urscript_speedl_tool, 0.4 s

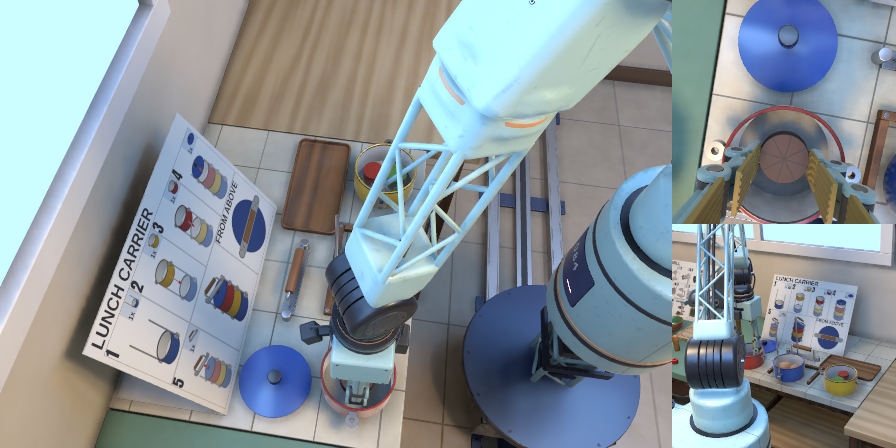R 45 939 266, 0 100 0, 11 0 99, 56. Camera 1836, 1 86 51, 100 -1 0

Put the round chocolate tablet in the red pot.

speedl(in_tool([0.001, 0.000, 0.027, 0.00, 0.00, 0.00]), a=5)
rq_move(182)
